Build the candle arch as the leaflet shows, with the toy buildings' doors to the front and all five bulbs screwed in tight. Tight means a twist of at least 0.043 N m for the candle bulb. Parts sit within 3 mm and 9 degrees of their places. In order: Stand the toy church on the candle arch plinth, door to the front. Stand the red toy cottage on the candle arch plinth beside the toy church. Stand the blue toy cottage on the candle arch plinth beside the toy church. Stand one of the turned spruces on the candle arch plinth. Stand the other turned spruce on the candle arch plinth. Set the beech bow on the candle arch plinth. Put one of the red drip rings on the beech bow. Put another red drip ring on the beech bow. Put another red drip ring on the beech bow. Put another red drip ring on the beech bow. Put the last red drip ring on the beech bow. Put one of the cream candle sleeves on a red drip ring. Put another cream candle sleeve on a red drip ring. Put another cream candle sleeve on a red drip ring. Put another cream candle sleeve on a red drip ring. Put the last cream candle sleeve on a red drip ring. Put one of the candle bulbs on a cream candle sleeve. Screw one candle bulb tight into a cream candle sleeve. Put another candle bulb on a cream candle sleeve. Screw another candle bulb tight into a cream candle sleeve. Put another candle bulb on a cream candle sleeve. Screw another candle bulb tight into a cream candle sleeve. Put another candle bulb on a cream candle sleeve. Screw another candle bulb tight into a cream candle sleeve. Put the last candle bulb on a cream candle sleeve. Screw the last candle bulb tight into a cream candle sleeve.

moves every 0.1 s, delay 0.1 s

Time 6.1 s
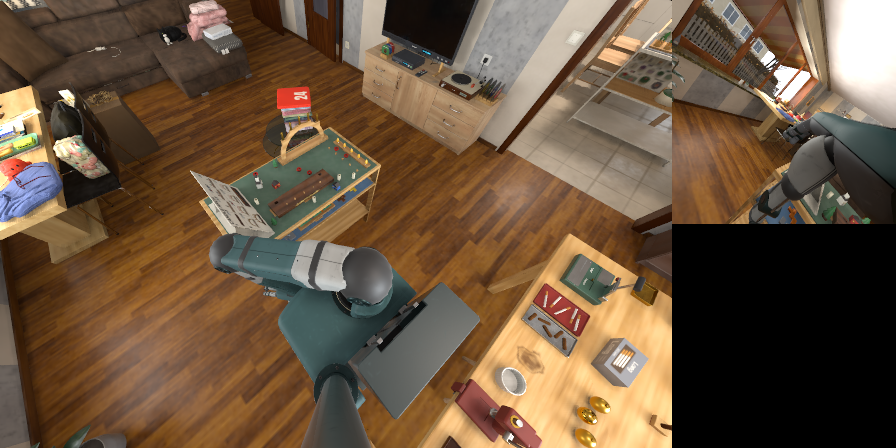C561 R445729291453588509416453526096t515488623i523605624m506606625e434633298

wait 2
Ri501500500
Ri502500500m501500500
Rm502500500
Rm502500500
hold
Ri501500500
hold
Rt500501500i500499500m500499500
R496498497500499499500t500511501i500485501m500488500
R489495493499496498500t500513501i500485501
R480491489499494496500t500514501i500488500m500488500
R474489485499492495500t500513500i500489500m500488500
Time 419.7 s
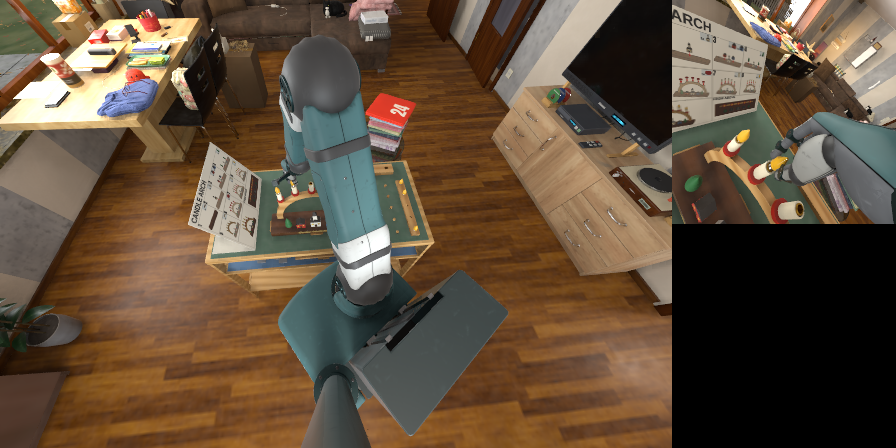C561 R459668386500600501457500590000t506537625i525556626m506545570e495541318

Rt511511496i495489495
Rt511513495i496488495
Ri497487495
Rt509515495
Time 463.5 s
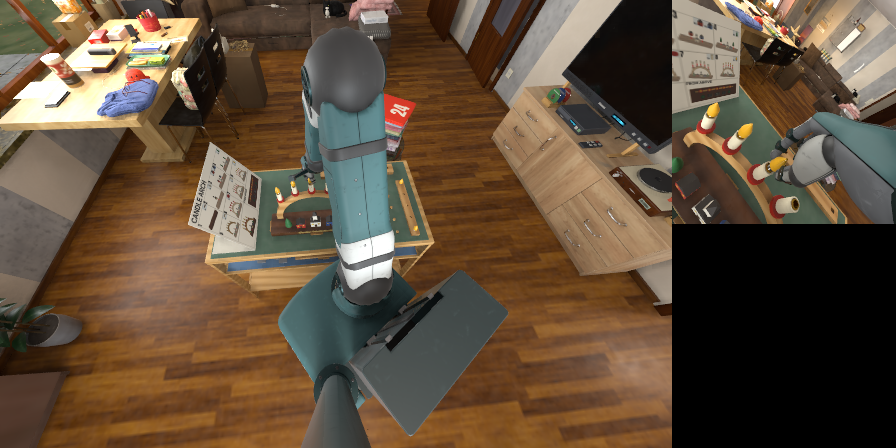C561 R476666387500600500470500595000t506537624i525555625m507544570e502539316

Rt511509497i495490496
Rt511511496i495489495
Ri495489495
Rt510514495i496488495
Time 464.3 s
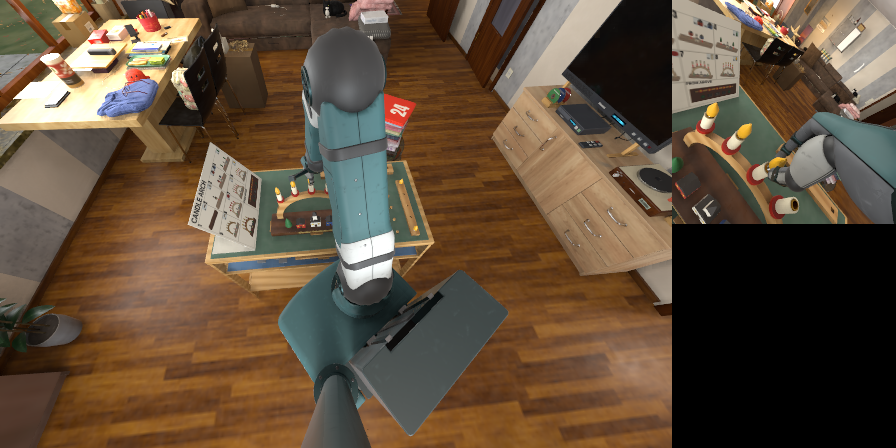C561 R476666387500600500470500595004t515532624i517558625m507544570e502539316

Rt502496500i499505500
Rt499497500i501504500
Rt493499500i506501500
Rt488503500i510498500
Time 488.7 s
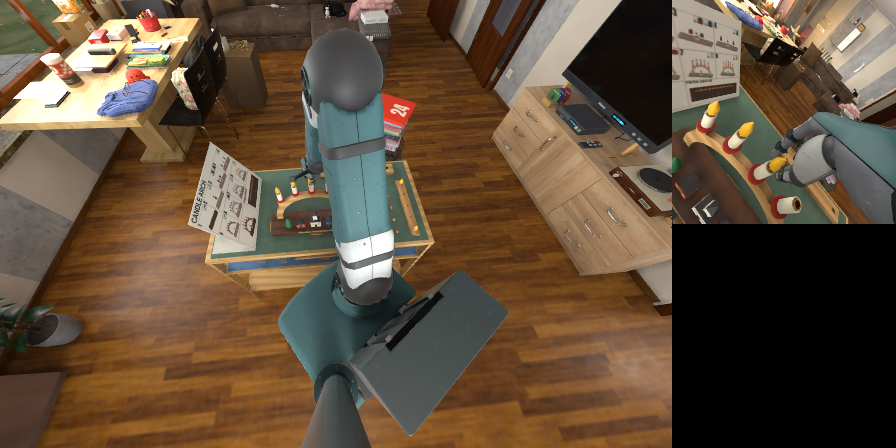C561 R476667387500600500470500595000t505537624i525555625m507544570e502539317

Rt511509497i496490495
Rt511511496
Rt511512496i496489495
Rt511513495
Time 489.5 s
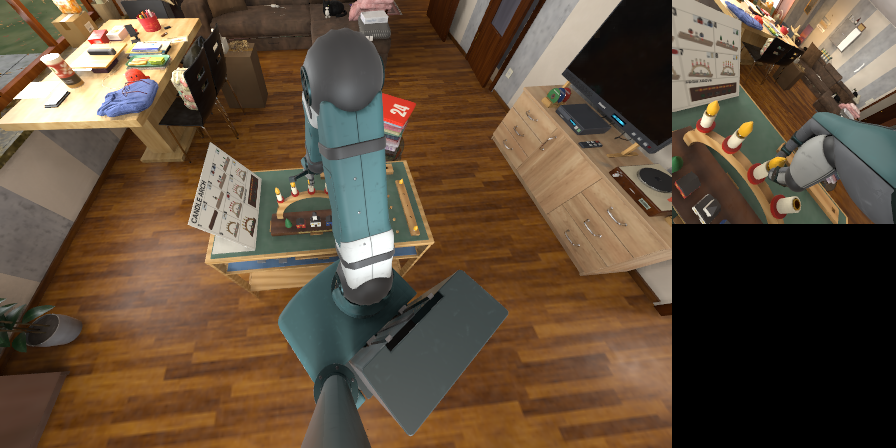C561 R476667387500600500470500595004t514532624i516558625m507544570e502539317

Rt502496499i499506500
Rt501496499i500505500
Rt495498500i505502500
Rt489502500i509498500
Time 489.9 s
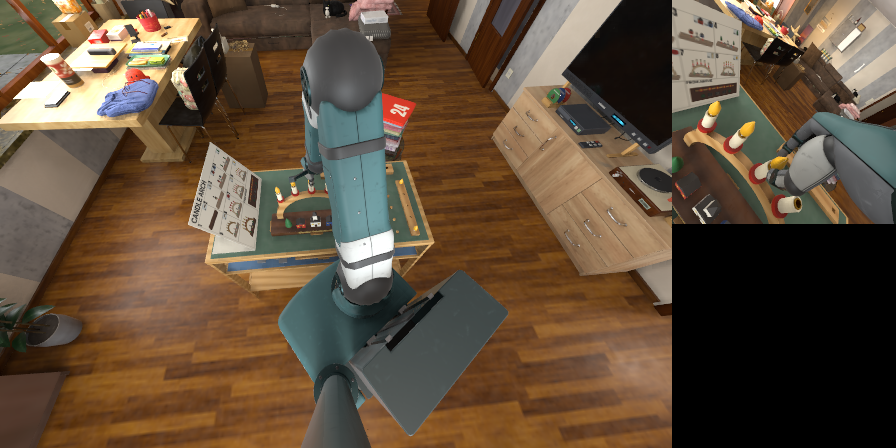C561 R476667387500600500470500595010t516529623i516563625m507544570e502539317

R501500500t487506500i511495500
Rt492507500i508494500
Rt500509500i502492499
Rt507512499i495488497
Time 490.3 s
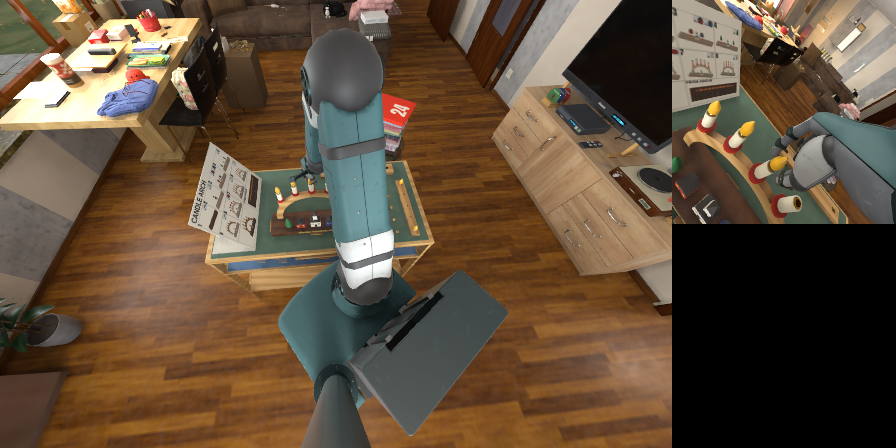C561 R476667387500600500470500595002t503534624i528558625m507544570e502539317

Rt510513497i493486495
Rt511508499i495490497
Ri496491497
hold
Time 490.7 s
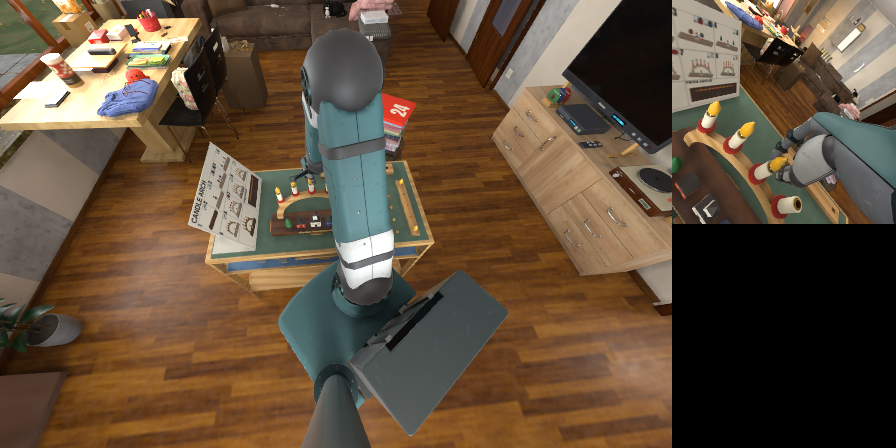C561 R476667387500600500470500595000t505537624i525556626m507544570e502539317

Rt510509498
Ri497490496
Rt510510497
hold
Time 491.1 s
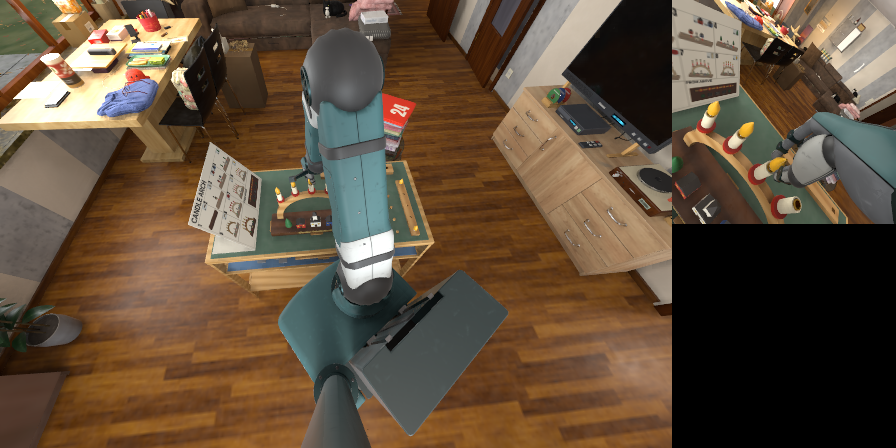C561 R476667387500600500470500595000t507536624i523556626m507544570e502539317

hold
Rt510511497
Rt506512497i498490495
Rt502505499i500497498
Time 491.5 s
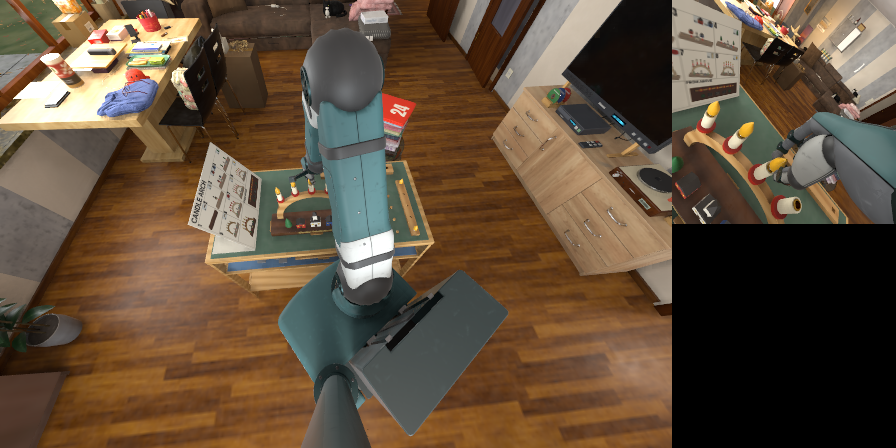C561 R476667387500600500470500595000t507535624i523556626m507544570e502539317

Rt498498499i503503499
Rt498496500i503504500
Rt501495500i499505500
Rt506495500i495505500
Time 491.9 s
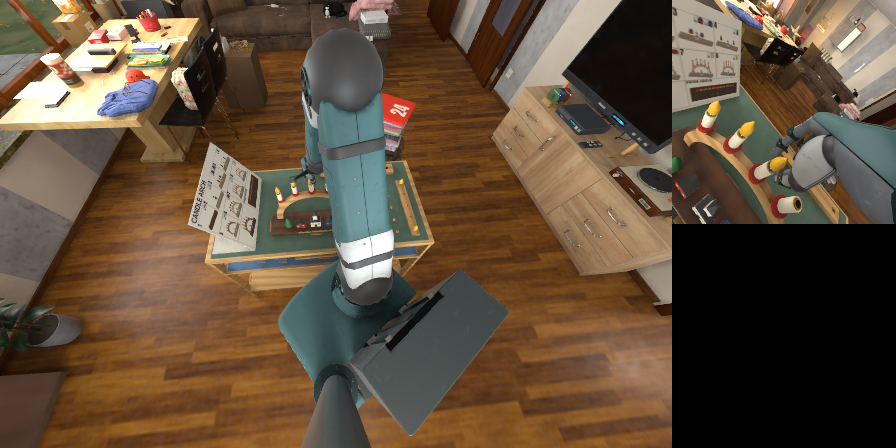C561 R476667387500600500470500595004t505533624i526560625m507544570e502539317

Rt509496500i492504500
Rt501500500i499500500
Rt499501500i499500500m500500501
Rt503500500i496501500m499499504
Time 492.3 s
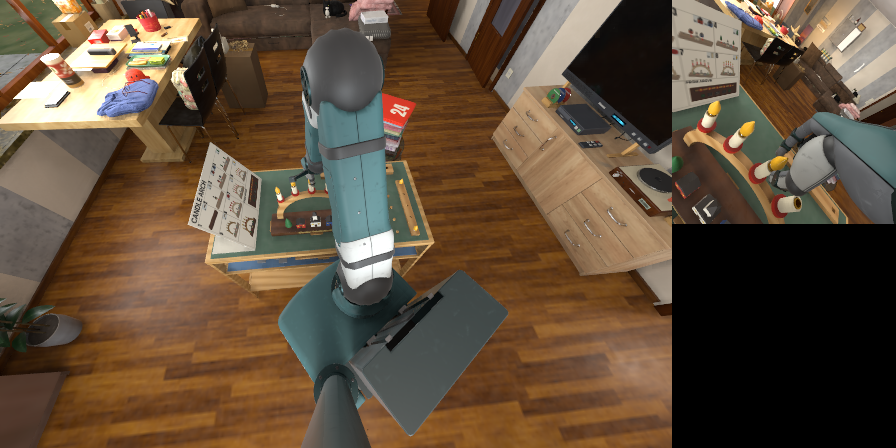C561 R476667387500600500470500595010t511529624i520564625m507544570e502539317

hold
Rt504504500i496499500
Rt502504500i499497500
Ri500496500
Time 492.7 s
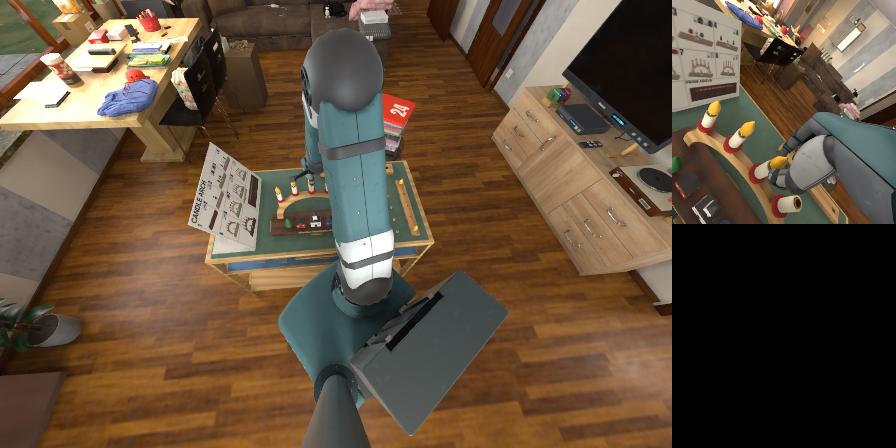C561 R476667387500600500470500595008t515531624i515564625m506543574e502539317

Rt500503500i500496500
Rt500499500i500499500
Rt501504499i501495499m500500499
Rt501509497i501491497m500500497
Rt501512496i501489496
Rt501512497m500500497
Ri502490497m500500497
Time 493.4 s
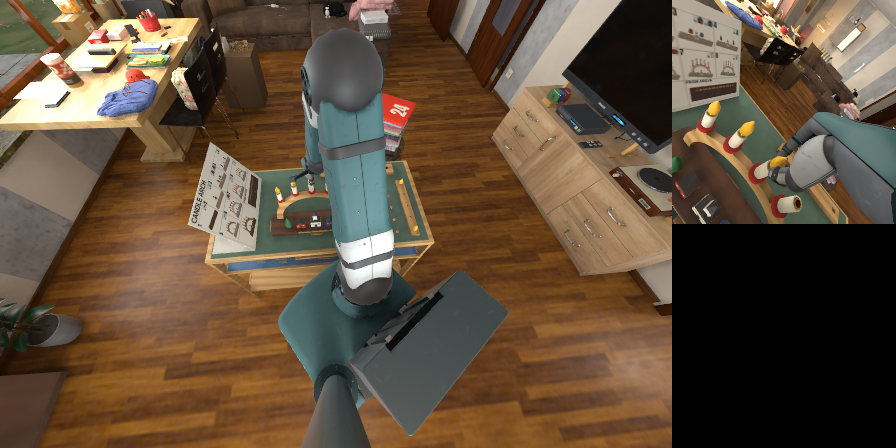C561 R476667387500600500470500595004t515533624i516560625m506543571e502539317

Rm500500497
Rm500500497
hold
Rm500500501
Rt500499499i500501499m500500503
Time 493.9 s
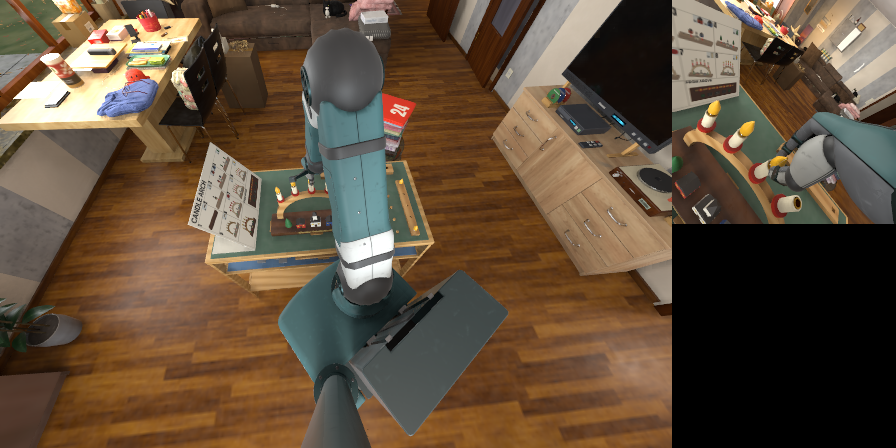C561 R476667387500600500470500595003t515534624i516561625m506544567e502539317

Rt499495500i500505500m500500504
Rt496496500i504504500m500500504
Rt491500500i508500500
Rt489504500i511496500m500500502
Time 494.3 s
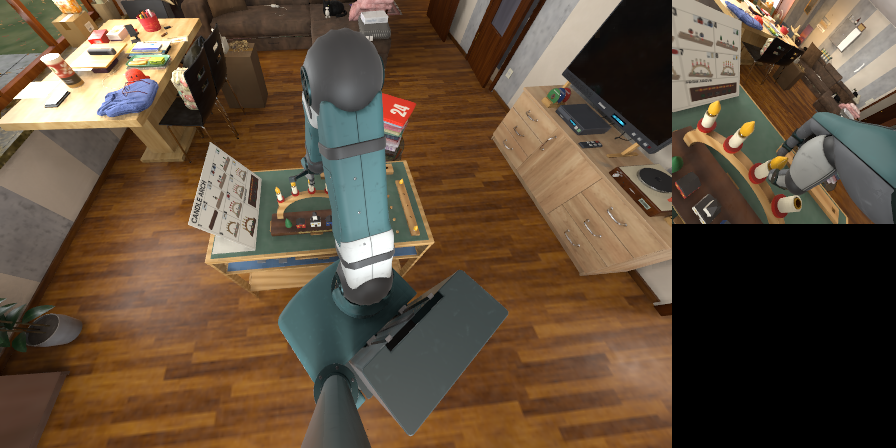C561 R476667387500600500470500595009t512530624i519565625m506543572e502539317

Rt490506500i509494500m500501502
Rt497508500i504493500
Rt504510499i497490498
Rt510513498i494487496m500500501
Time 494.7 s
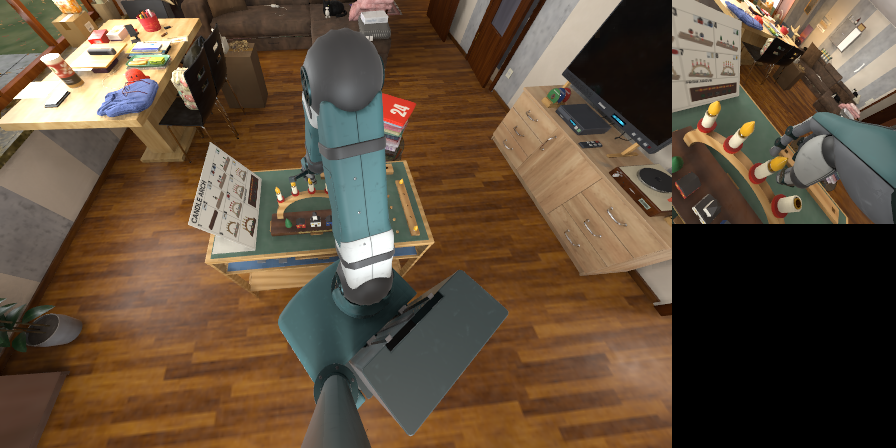C561 R476667387500600500470500595000t503537624i528558625m506544574e502539317

Rt512508499i495491497
Rm500500501
Ri495492497
Rt511508497i495491496
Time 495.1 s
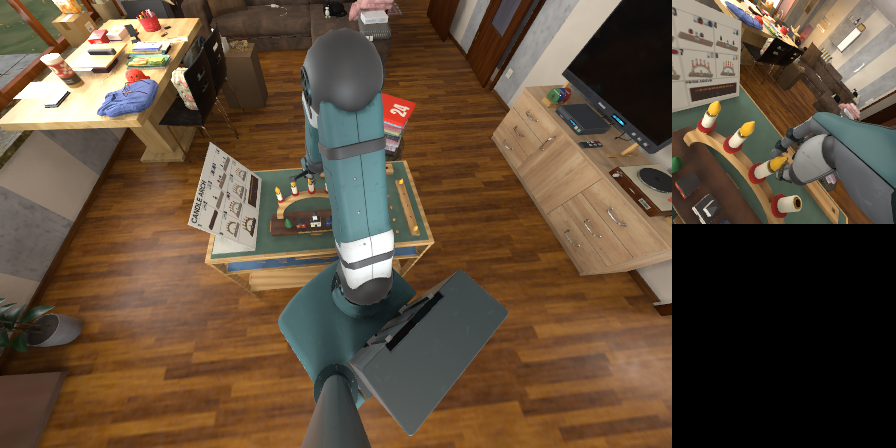C561 R476667387500600500470500595000t506539624i526556625m506544575e502539317

Rt512509497i495491496
Rt513510496i496490495
Ri496490496m500500501
Rt513512496
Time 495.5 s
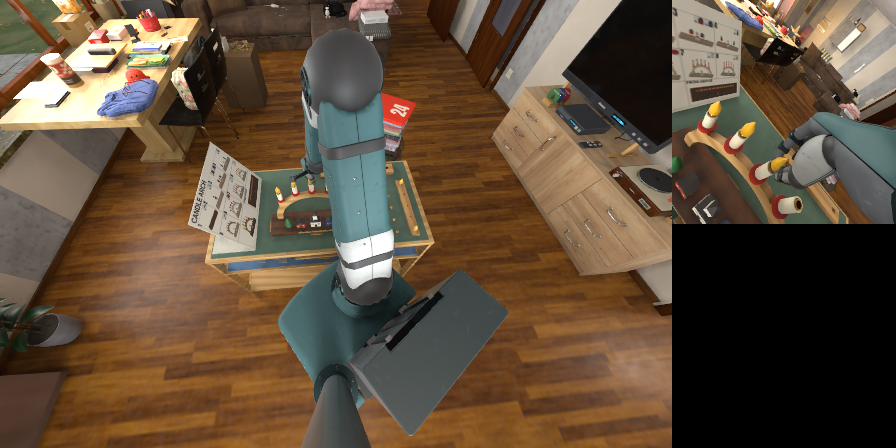C561 R476667387500600500470500595000t506536624i521558625m506544575e502539317

Ri498489496
Rt510513496i499489496
Rt510507498i499495498
Rt510499500i498504500
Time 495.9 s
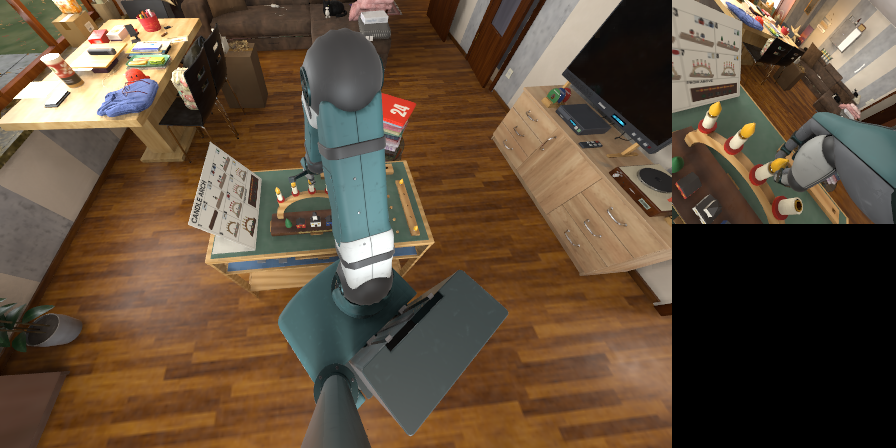C561 R475667387500600500470500595002t507534624i517558625m506544576e502539317

Rt508495500i498508500
hold
R499500500i500503500
R500500500t500499500
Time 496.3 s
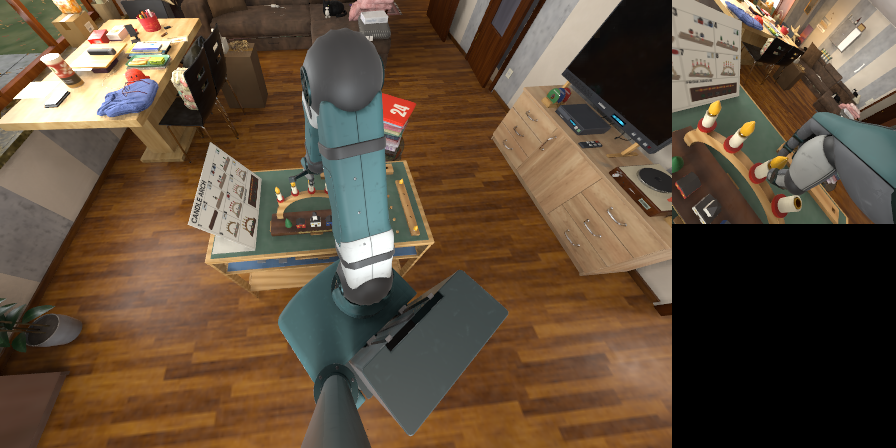C561 R476667387500600500470500595010t516530624i515565625m506544576e502539317

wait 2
Rm500499499
Rt500499501m500499498
Rt500497501i500502501
R501492500
R501481500
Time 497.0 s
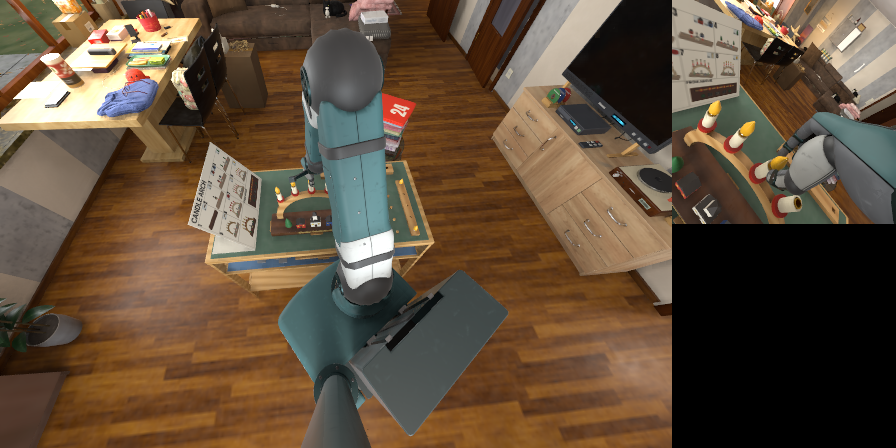C561 R476667387500600500470500595012t515528624i516566625m506544575e502539317

R502477499
R505480499500501500500
R512489498500503500500
R520497497500505500500
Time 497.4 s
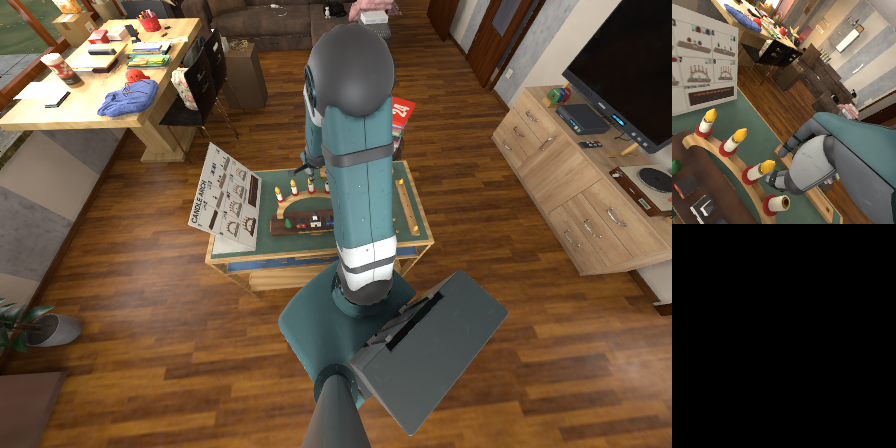C561 R477659387500600500470500596014t515526625i516567626m506543574e504536311

R530506495500507500500
R539513493500509500500
R546520492500511500500
R550523492500512499500
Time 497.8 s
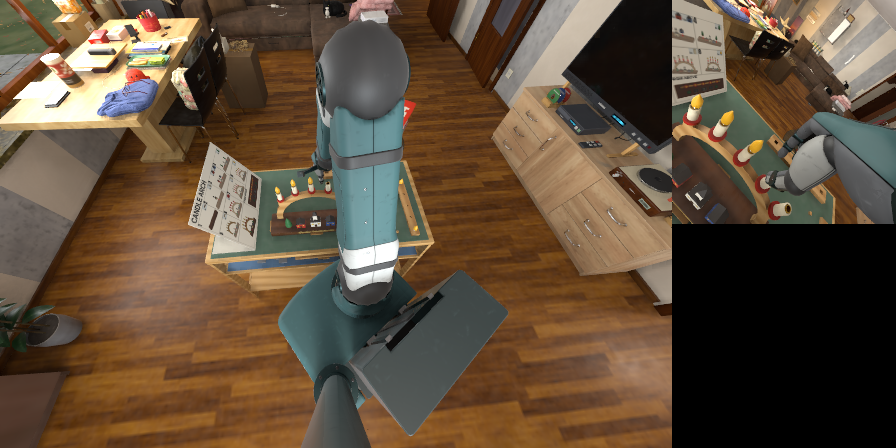C561 R488661385500600500480500598014t515526625i516567626m506543574e508535309

R552525491500513499500
R553526491500514499500
R554527491500514499500
R554527491500514499500
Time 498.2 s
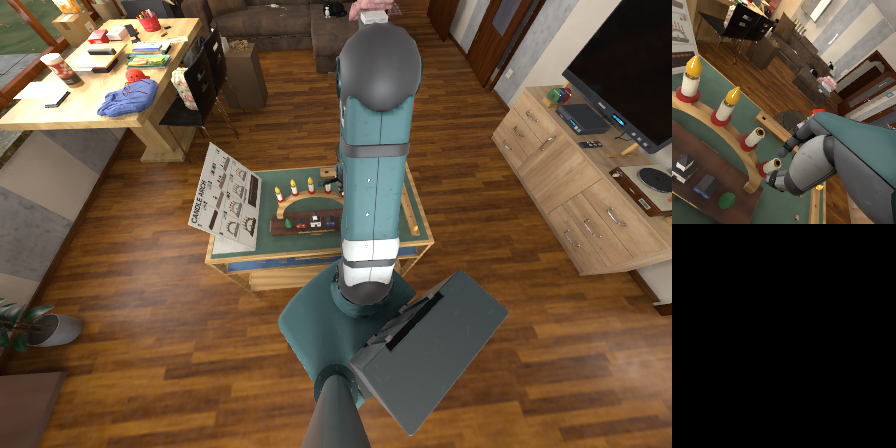C561 R507671381499600500497500600014t515526625i516567626m506543574e513538316

R553527491500514499500
R553527490500515500500
R554528490500515500500
R554528490500515499500
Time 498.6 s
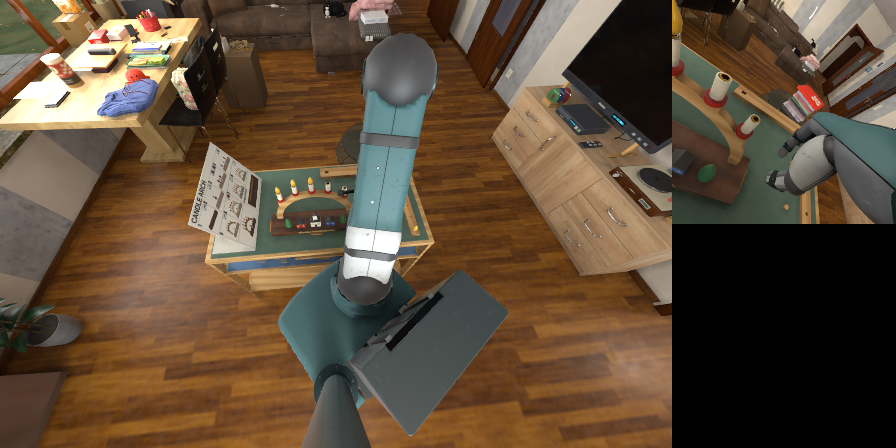C561 R527682377499600500518500598014t515526625i516567626m506543574e523544326

R554527490500514499500
R554527490500514499500
R554528490500514499500
R554528490500514499500
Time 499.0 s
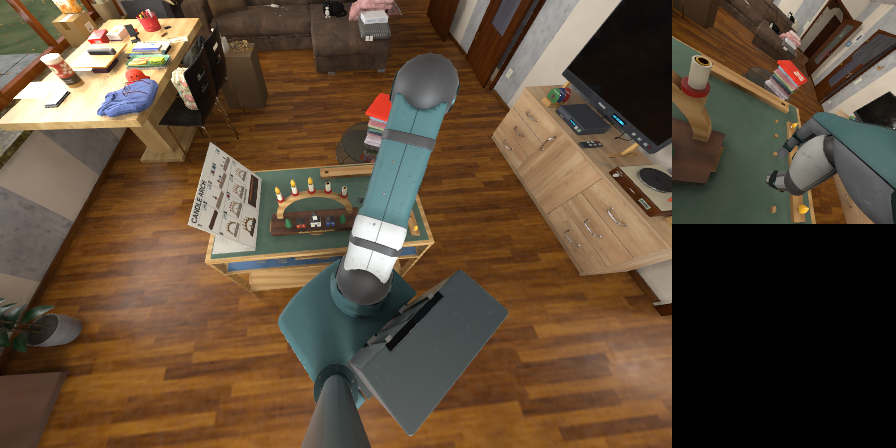C561 R548693374500600500537500593014t515526625i516567626m506543574e536553333

R554527490500513499500
R553527489500513499500
R551526490500512499500
R548524491500511500500
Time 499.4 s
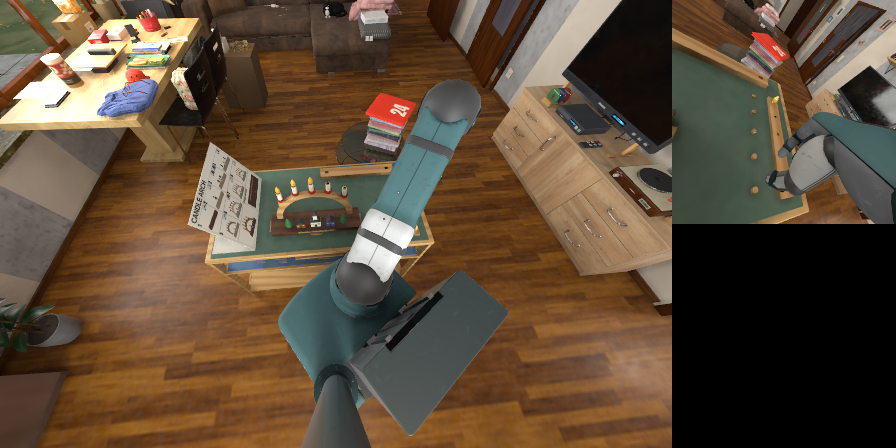C561 R569704370500600500554500584014t515526625i516567626m506543574e551564336

R542521491500509500500
R535517492500508499500
R527513493500506499500
R520510495500504499500
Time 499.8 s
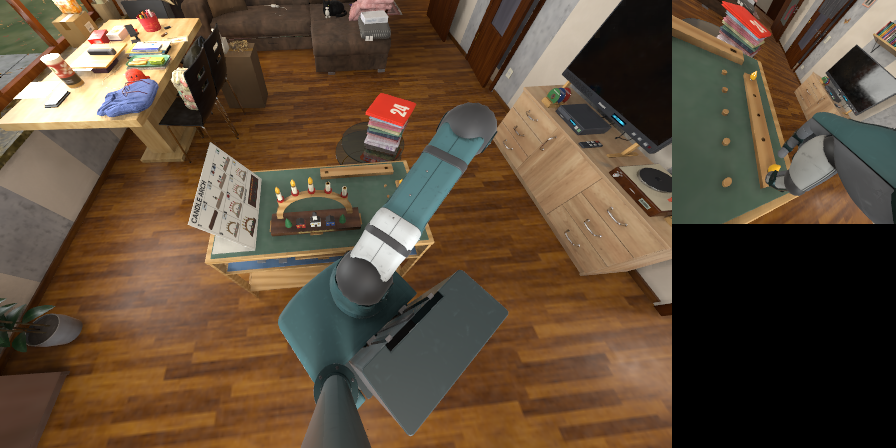C561 R585713367500600500565500576014t515526625i516567626m506543574e563573334

R513506497
R506503499500501500500
hold
hold
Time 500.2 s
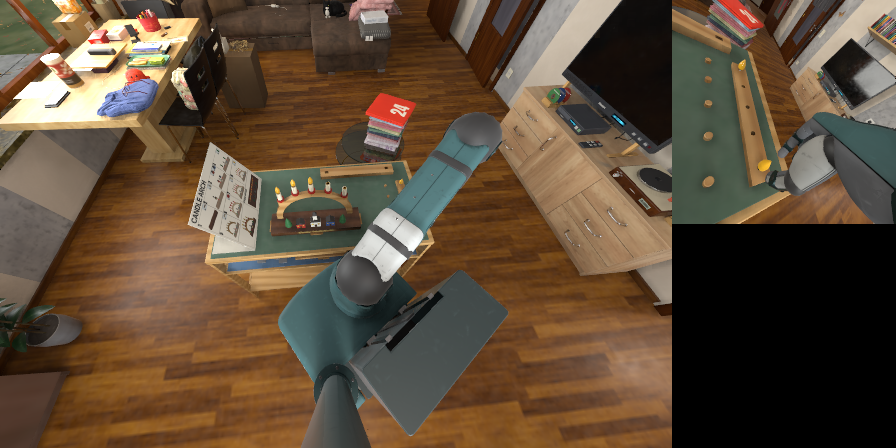C561 R591716366500600500568500573014t515526625i516567626m506543574e566576334

hold
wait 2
R504507505
R507516509
R506522508
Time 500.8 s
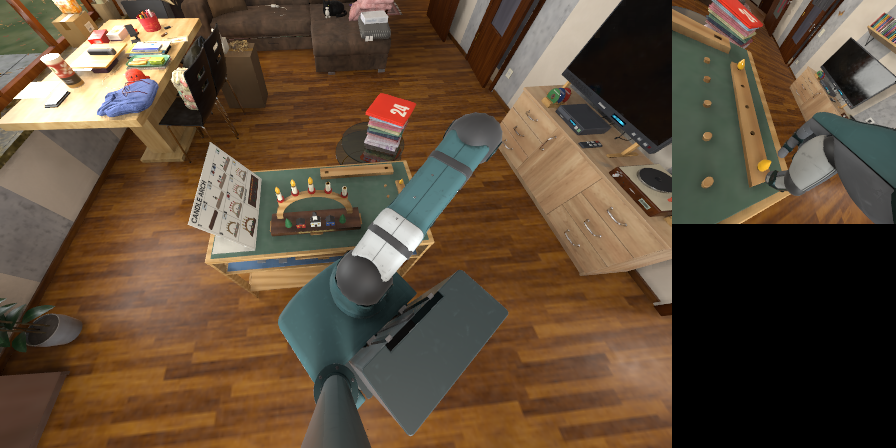C561 R592717366500600500568500573014t515526625i516567626m506543574e567577334

R503523503
R500521500
R500517500
R500510501
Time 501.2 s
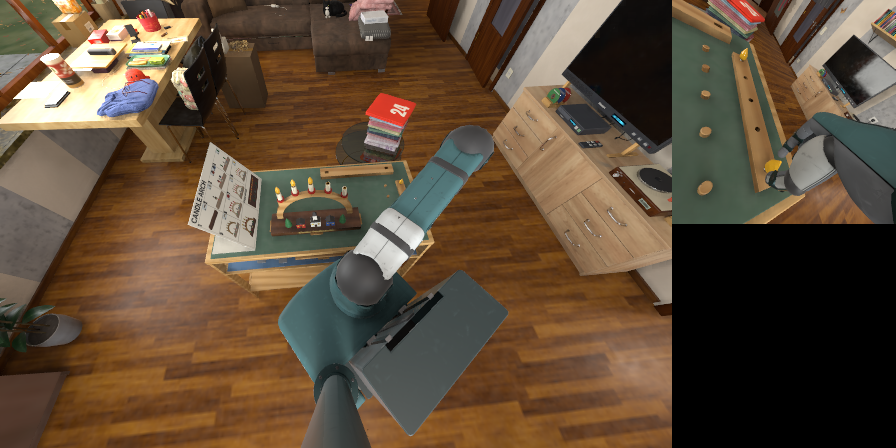C561 R593726368500600500568500573014t515526625i516567626m506543574e569586337

hold
hold
hold
R500500499t500506500i500494500
hold
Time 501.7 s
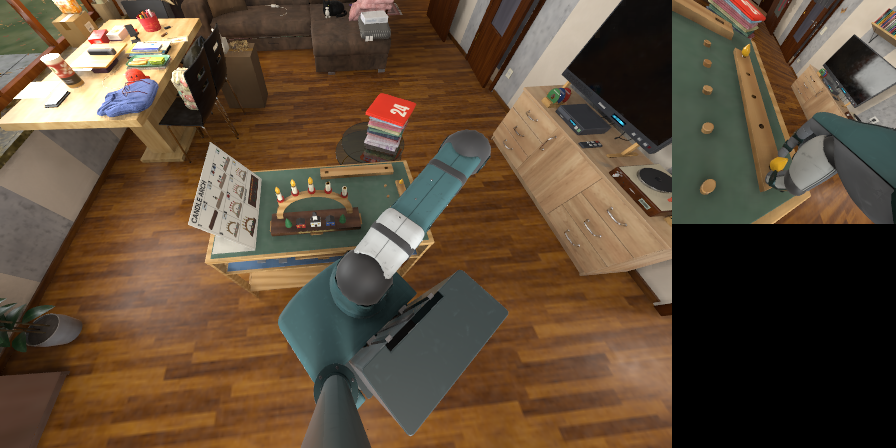C561 R593729368500600500568500573014t515526625i516567626m506543574e570588337

R499500499t500506500i500493500
Rt499505500i500493500
Rt500502499i500497499
Rt500507498i501492497m500500499
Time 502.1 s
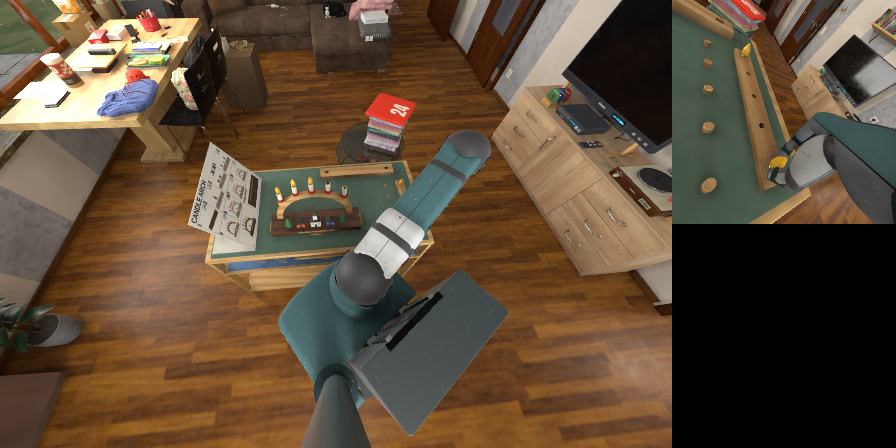C561 R593729368500600500568500573006t515532625i515561627m506543574e570588337

Rt501514496i502487495m500500497
Rt502517494i503484494
R500494500m500500497
R499485500t502517494i503484494m500500497
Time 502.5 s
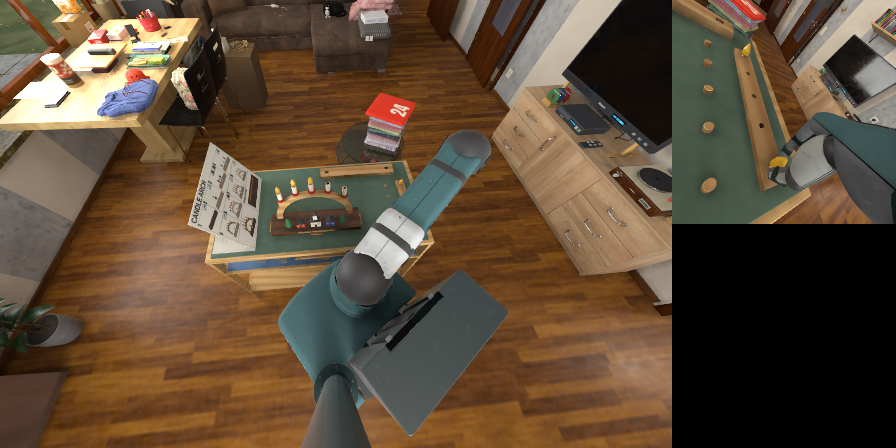C561 R593729368500600500568500573004t515533625i516559626m506544572e570588337

R494478501500499500500m500500497
R487476503500497500500t502516495i502483494m500500497
R477475505500495500500
R467473507500492500500m500500497
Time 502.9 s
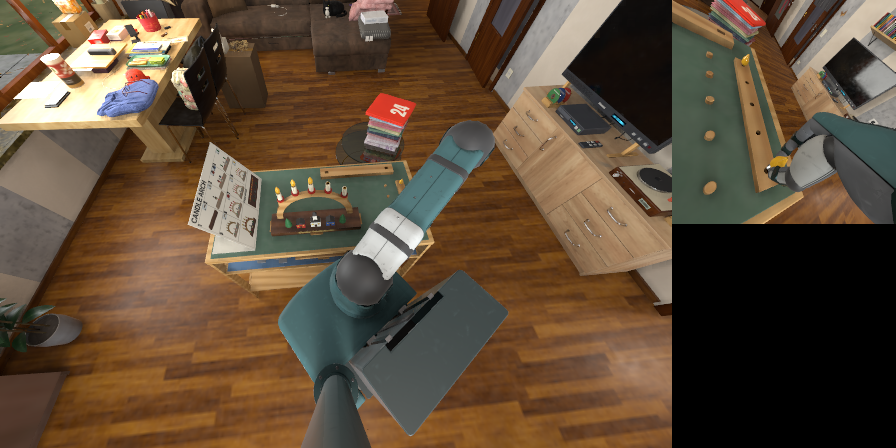C561 R591721368500600500567500574003t515533624i516559626m506544569e567581336

R459472508500490500500
R454472510500489500500m500500497
R452472511500489500500
R451472511500488501500m500501498
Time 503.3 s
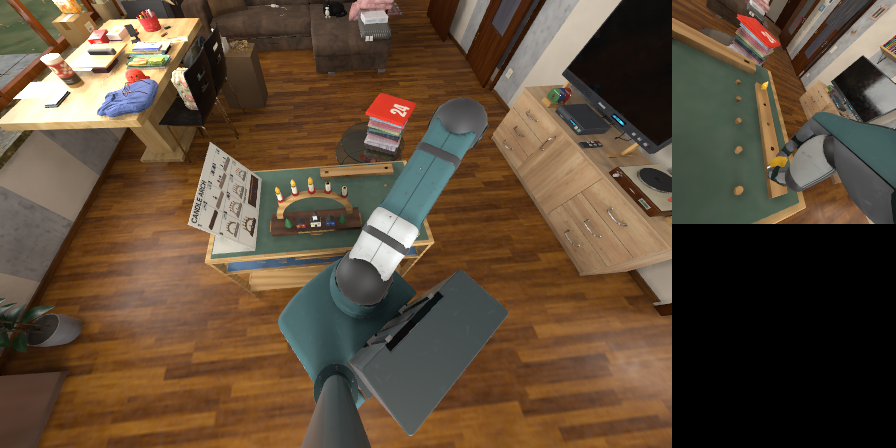C561 R575710371501600500557499582004t515533624i516559626m506544566e556570337

R450471511500488501500
R450471511500487500500
R450472511500487500500
R450472511500487501500
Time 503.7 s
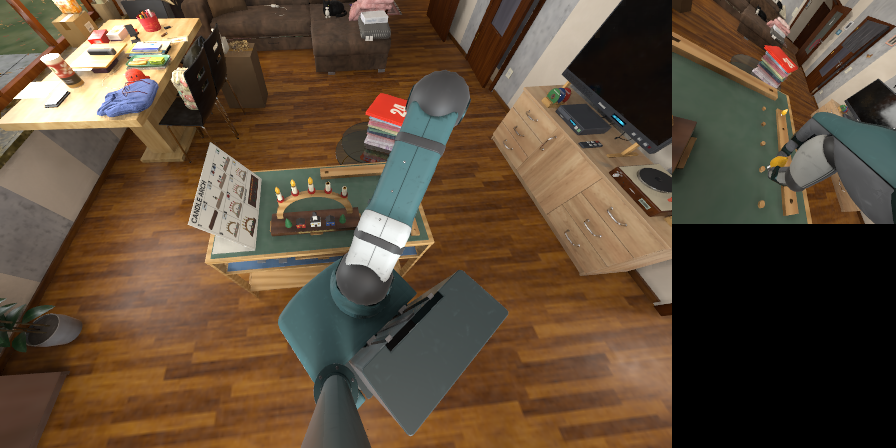C561 R556698375501600500542499591004t515533624i516559626m506545564e542558336

R450471511500487501500
R450471511500487501500
R450471511500487500500
R450472511500486500500
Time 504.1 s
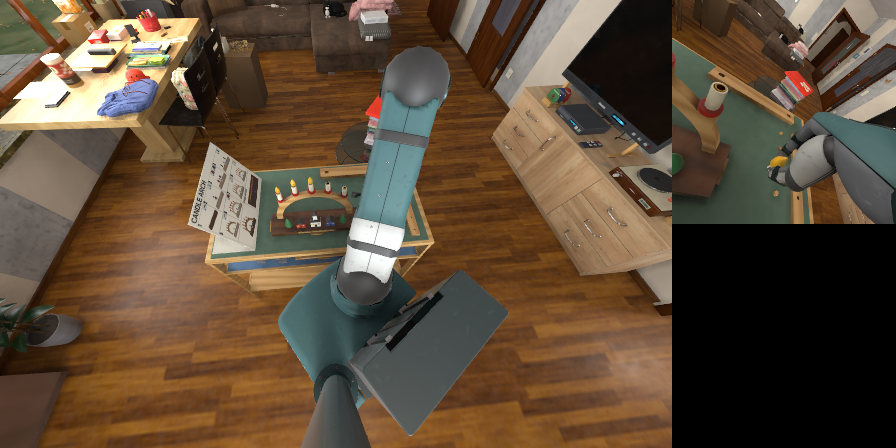C561 R537686379501600500524499597004t515533624i516559626m506545564e528548330

R450472511500486500500
R449471511500487501500
R450471511500488501500
R452473510500488501500
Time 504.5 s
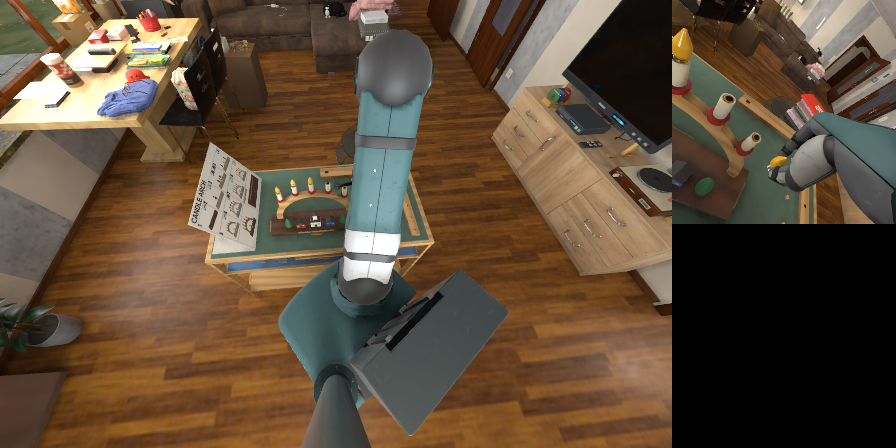C561 R518674383501600501505499600004t515533624i516559626m506545564e517540321

R457476509500489500500
R462480508500491500500
R468486507500493501500
R474493505499494501500
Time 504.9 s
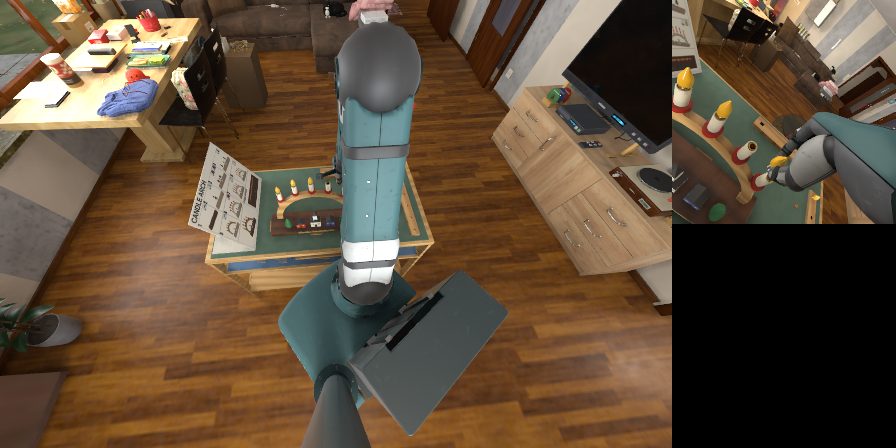C561 R501665387501600501490499599004t515533624i516559626m506545564e511537313

R481500504
R489507502500498500500
R495508501
R498505500
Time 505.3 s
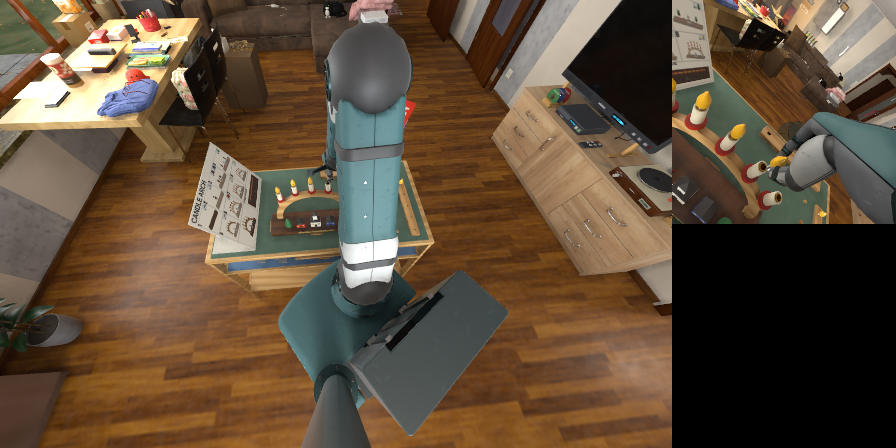C561 R494664389501600500484500599004t515533624i516559626m506545564e509537314

hold
R500500499500500500500
R500500500
hold
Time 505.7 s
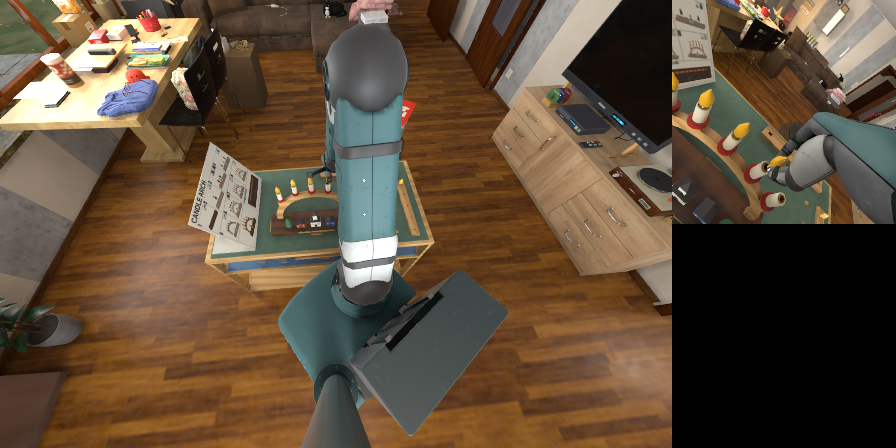C561 R493665389501600500484500599004t515533624i516559626m506545564e508538315

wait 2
R500500500501501501500
R501500500502501501500
R501501501502501501500
R501503500501501501500
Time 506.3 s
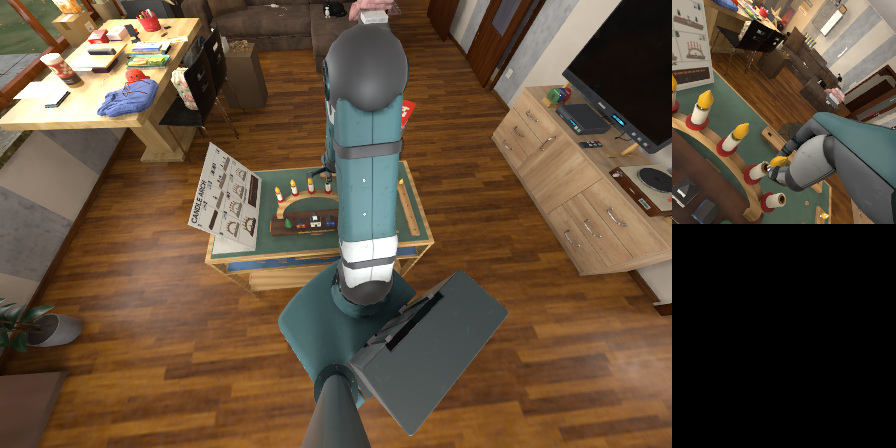C561 R493665389500600502485498599004t515533624i516559626m506545564e509538315

R500504500
R500505500
R500505500
R500505500
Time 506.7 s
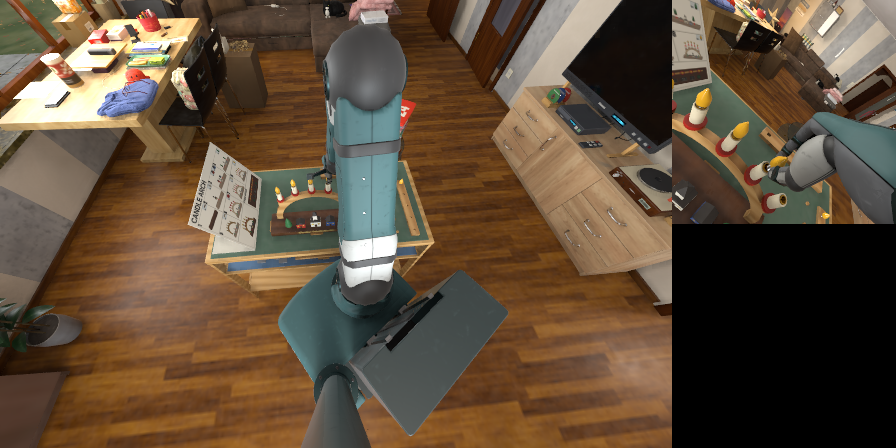C561 R493667389499600503486497599004t515533624i516559626m506545564e508538317

R500500500
hold
hold
hold
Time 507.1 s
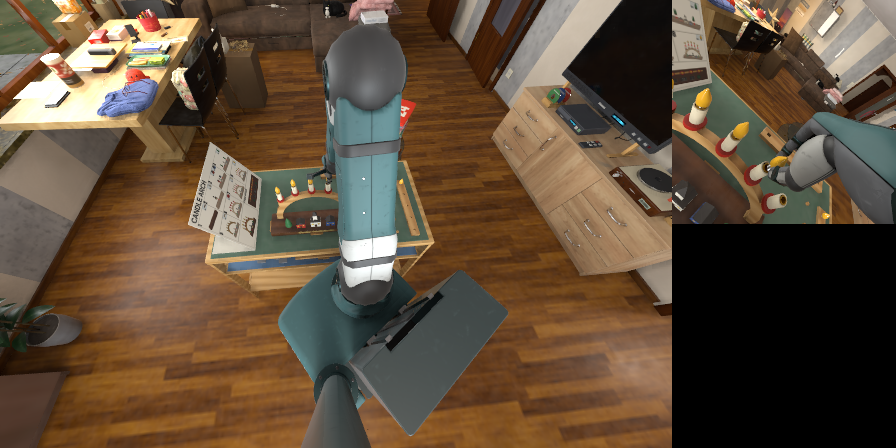C561 R493667389499600503486497599004t515533624i516559626m506545564e508538316

hold
hold
R500496500
R500493500
R500494500
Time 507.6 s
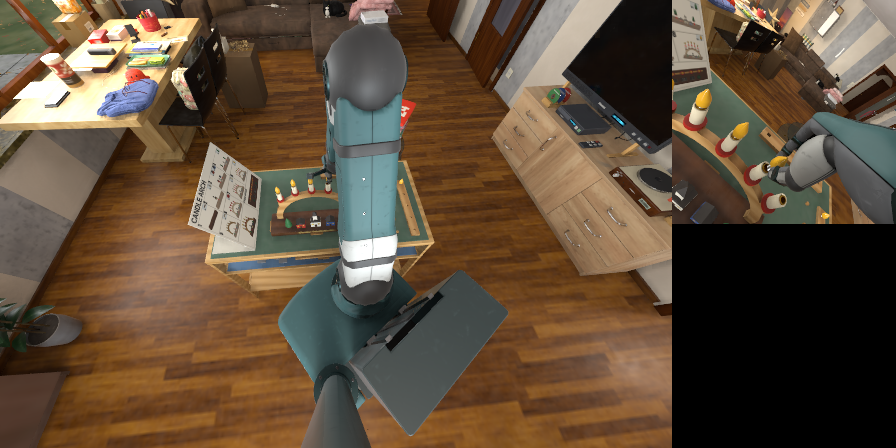C561 R493666389499600503486497599004t515533624i516559626m506545564e508538316

R500497500
hold
hold
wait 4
R499500499501500500500
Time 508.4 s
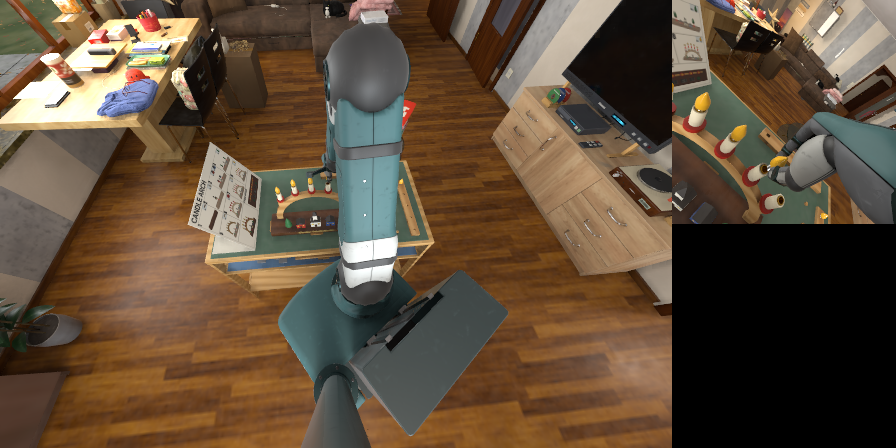C561 R493664389499600503486497599004t515533624i516559626m506545564e509537315

R498501499
R499503500
R500505500
R500506500
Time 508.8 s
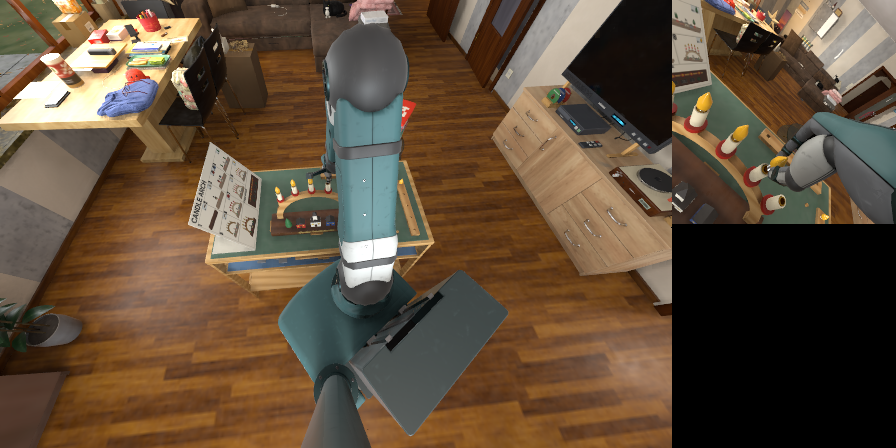C561 R493665389499600503485496599004t515533624i516559626m506545564e508538315

R500506500
R499506500
R499504500499500500500
R498502500497499499500
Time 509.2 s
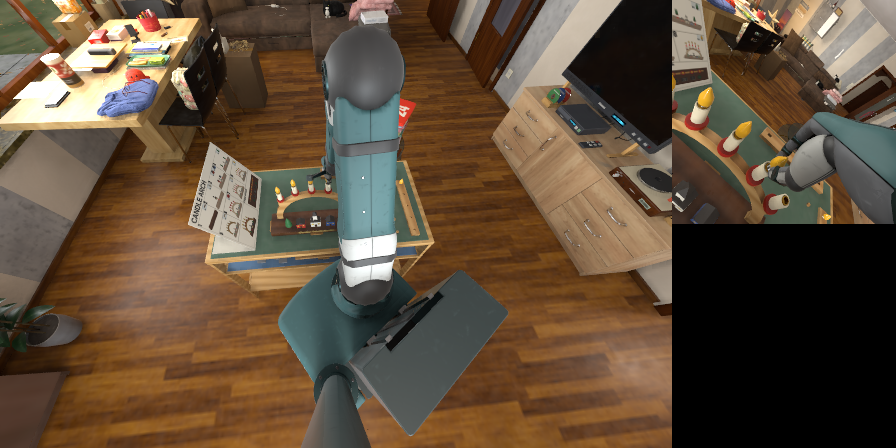C561 R493668389499600503485497599004t515533624i516559626m506545564e508539317

R498500500497498499500
hold
hold
R499500500500500500500
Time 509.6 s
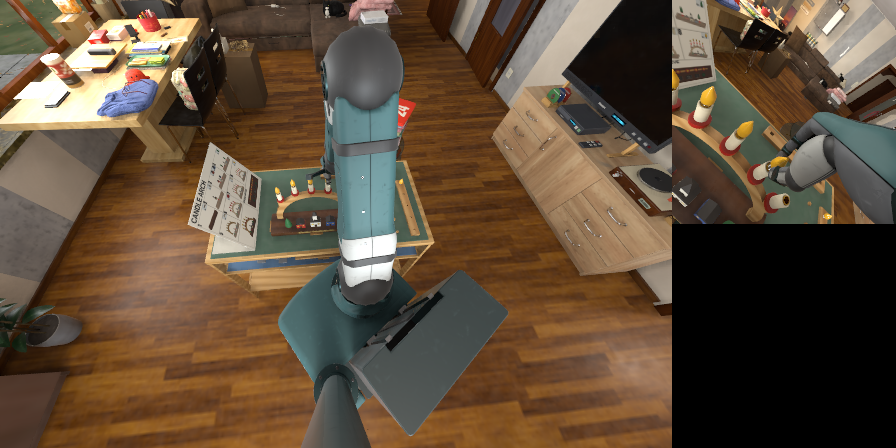C561 R492668389500600500484500599004t515533624i516559626m506545564e508539317

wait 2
Rt501507498i501493498m500500501
Rt500496500i500504500m500500502
Rt499496500i502504500m500500503
Rt495498500i506503500m500500503
Rt490502500i509499500
Rt488505500i510495500m500500502
